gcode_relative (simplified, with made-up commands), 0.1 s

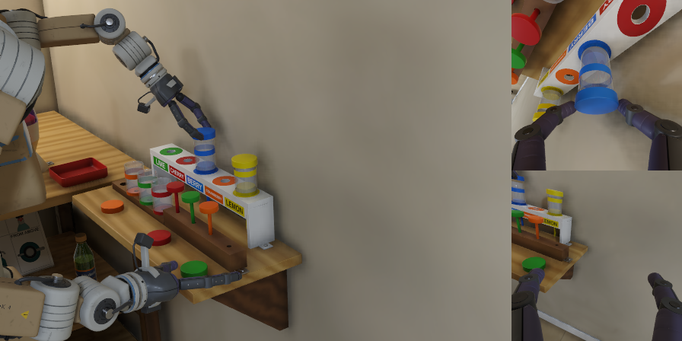R 329 -196 113, 94 26 -21, 29 -94 16, 126, tips 0 -74 146, 0 74 147. L 592 229 204, 45 -44 -78, 71 71 0, 49, tips 0 33 146, 0 -32 146. Base. Camera -221 -1208 741, 52 78 -36, 82 -57 -4

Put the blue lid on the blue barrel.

T2 G91 G1 X0.1 Y-0.1 Z-2.3 A0.0 B0.0 C0.0 S33.8
